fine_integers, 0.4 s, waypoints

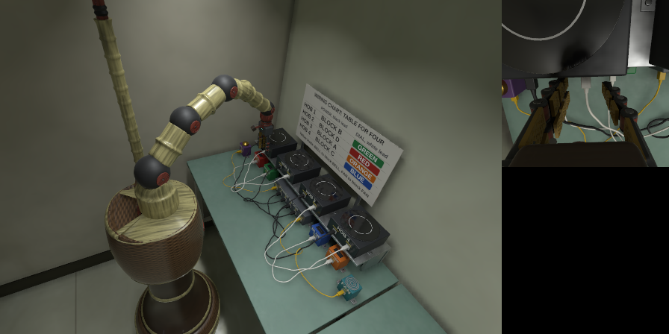R 663 431 192, 5 2 -100, 15 -99 -1, 50. Base. Camera 124 -779 1164, 27 71 -65, 95 -30 7
66332,43092,19180,-31173,-2387,-780,5012,0,0,0

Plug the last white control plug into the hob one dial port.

62247,41644,22585,-31189,-2385,-732,5011,11,-1,0
